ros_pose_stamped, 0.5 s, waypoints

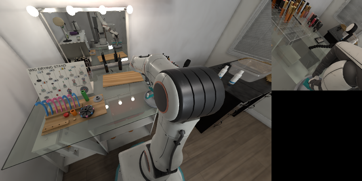R 548 -205 123, -3 -11 -99, 30 -95 10, 0, tips 21 53 177, 23 81 179, 9 64 90, -14 61 80, -32 60 73. Base. Camera 18 128 632, 68 -25 -69, -34 -94 0
pose: {position: {x: 0.5477, y: -0.2050, z: 0.1233}, orientation: {x: 0.987, y: 0.151, z: -0.023, w: 0.052}}
gripper: {position: 0.0000}
thumb: {thumb_x: 0.0213, thumb_y: 0.0534, thumb_z: 0.1770}
index: {index_x: 0.0225, index_y: 0.0811, index_z: 0.1786}
middle: {middle_x: 0.0092, middle_y: 0.0642, middle_z: 0.0902}
ring: {ring_x: -0.0144, ring_y: 0.0607, ring_z: 0.0798}
little: {little_x: -0.0315, little_y: 0.0596, little_z: 0.0726}
base: {forward: 0.0000, left: 0.0000, turn_left: 0.000}

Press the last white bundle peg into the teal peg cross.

pose: {position: {x: 0.5481, y: -0.2057, z: 0.1195}, orientation: {x: 0.987, y: 0.151, z: -0.023, w: 0.052}}
thumb: {thumb_x: 0.0225, thumb_y: 0.0663, thumb_z: 0.1730}
index: {index_x: 0.0245, index_y: 0.0683, index_z: 0.1746}
middle: {middle_x: 0.0092, middle_y: 0.0641, middle_z: 0.0900}
ring: {ring_x: -0.0146, ring_y: 0.0609, ring_z: 0.0798}
little: {little_x: -0.0310, little_y: 0.0596, little_z: 0.0728}
base: {forward: 0.0001, left: 0.0000, turn_left: -0.001}
